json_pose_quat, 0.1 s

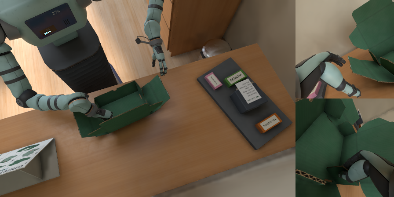R 537 -14 53, 27 -15 -95, 55 84 2, 0, tips 11 34 104, 17 43 105, 3 44 105. L 451 329 126, 38 -30 -87, -92 -4 -39, 75, tips 13 4 105, 18 -83 105, 4 -83 105. Base. Camera 842 67 983, -31 15 -94, 51 86 -3
{"right": {"position": [0.537, -0.014, 0.053], "rotation": [0.153, 0.283, 0.946, -0.033], "gripper": 0.000, "thumb": [0.011, 0.034, 0.104], "index": [0.017, 0.043, 0.105], "middle": [0.003, 0.044, 0.105]}, "left": {"position": [0.451, 0.329, 0.126], "rotation": [0.033, -0.676, 0.693, -0.249], "gripper": 0.075, "thumb": [0.013, 0.004, 0.105], "index": [0.018, -0.083, 0.105], "middle": [0.004, -0.083, 0.105]}, "base": [0.000, 0.000, 0.000]}

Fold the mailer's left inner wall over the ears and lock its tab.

{"right": {"position": [0.539, -0.016, 0.047], "rotation": [0.149, 0.284, 0.947, -0.036], "thumb": [0.020, 0.061, 0.090], "index": [0.016, 0.027, 0.097], "middle": [0.004, 0.032, 0.099]}, "left": {"position": [0.450, 0.328, 0.082], "rotation": [0.025, -0.704, 0.652, -0.279], "thumb": [0.012, 0.005, 0.104], "index": [0.018, -0.084, 0.105], "middle": [0.003, -0.084, 0.105]}}
